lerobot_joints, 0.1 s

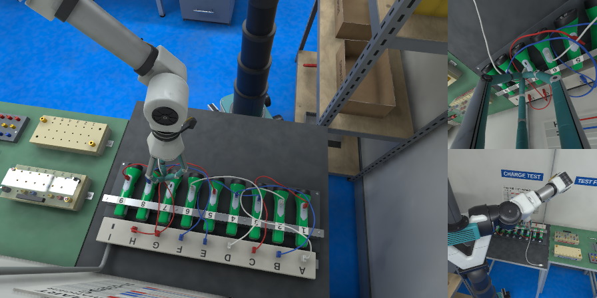R joints -55 112 6 124 52 -52 72, 393 -490 919, 8 -25 -96, 99 -7 10, 1, tips 0 -6 199, 6 3 199, -7 3 200. Torso joints 518. Base. Camera 668 -429 1594, -39 16 -91, 40 92 0
{"j1.pos": -54.9, "j2.pos": 111.9, "j3.pos": 5.7, "j4.pos": 124.2, "j5.pos": 52.3, "j6.pos": -52.5, "j7.pos": 71.9, "grip.pos": 0, "thumb_x.pos": 0.0, "thumb_y.pos": -6.2, "thumb_z.pos": 199.1, "index_x.pos": 5.8, "index_y.pos": 3.1, "index_z.pos": 199.3, "middle_x.pos": -6.6, "middle_y.pos": 3.1, "middle_z.pos": 200.0, "t1.pos": 517.8, "forward.pos": 0.0, "left.pos": 0.0, "turn_left.pos": 0.0}

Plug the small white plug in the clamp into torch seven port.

{"j1.pos": -62.7, "j2.pos": 125.0, "j3.pos": 10.6, "j4.pos": 116.6, "j5.pos": 69.7, "j6.pos": -49.8, "j7.pos": 62.7, "grip.pos": 2, "thumb_x.pos": 0.0, "thumb_y.pos": 4.3, "thumb_z.pos": 195.6, "index_x.pos": -7.6, "index_y.pos": -4.3, "index_z.pos": 193.8, "middle_x.pos": 8.9, "middle_y.pos": -4.9, "middle_z.pos": 193.4, "t1.pos": 518.0, "forward.pos": 0.1, "left.pos": 0.1, "turn_left.pos": 0.0}
